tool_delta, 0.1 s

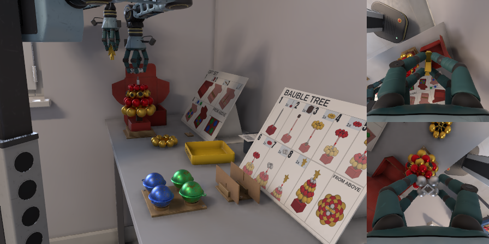R -193 121 1337, 0 100 0, -42 1 -91, 40, tips 19 -28 130, 19 28 131, -19 29 131, -19 -29 131. L -333 38 1523, 0 100 -1, 13 1 99, 5, tips 19 12 130, 19 -9 130, -19 -12 130, -19 10 130. Base. Camera 1168, 0 25 97, 100 0 0

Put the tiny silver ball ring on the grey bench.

R522545508499500496486t500511498i500482495m500481495r500519495 L500499500500500500495t500475486i500538470m500539471r500462471 B500500500
